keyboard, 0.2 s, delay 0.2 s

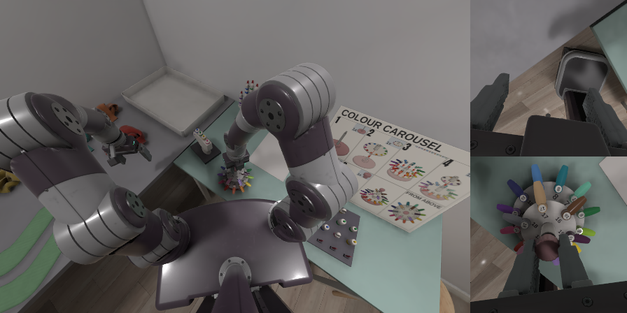R 3 622 301, 0 100 1, 93 0 37, 27. L -409 565 317, 0 100 1, 99 0 14, 94. Base. Camera 748, 0 86 50, 100 0 0

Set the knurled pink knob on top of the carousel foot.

R> a2 r1 e19 x4
